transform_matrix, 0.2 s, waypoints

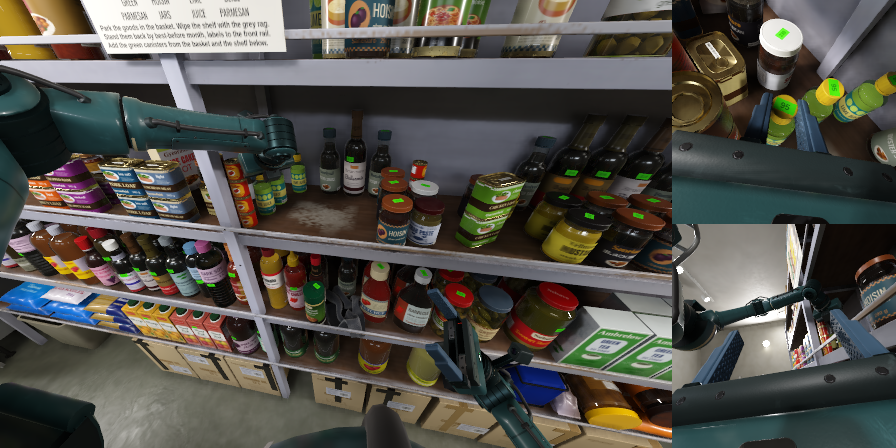R 364 -115 1083, 12 65 75, 98 -18 -1, 100. L 632 310 1212, 58 57 -58, 71 -71 0, 27. Base. Head 10 35. Camera 116 15 1440, 81 14 -57, 17 -98 0
right matrix: -0.124 0.984 0.125 0.364 -0.736 -0.176 0.654 -0.115 0.665 -0.011 0.747 1.083; gripper: 0.100
left matrix: 0.410 0.705 0.578 0.632 0.412 -0.709 0.572 0.310 0.813 0.004 -0.582 1.212; gripper: 0.027
base: 0.000 0.000 0.000
head: 0.175 0.611

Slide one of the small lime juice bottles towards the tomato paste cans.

right matrix: -0.128 0.984 0.126 0.364 -0.735 -0.180 0.654 -0.115 0.666 -0.009 0.746 1.083
left matrix: 0.415 0.694 0.588 0.632 0.406 -0.720 0.563 0.310 0.814 0.006 -0.581 1.211; gripper: 0.037
base: 0.000 0.000 0.001
head: 0.167 0.620
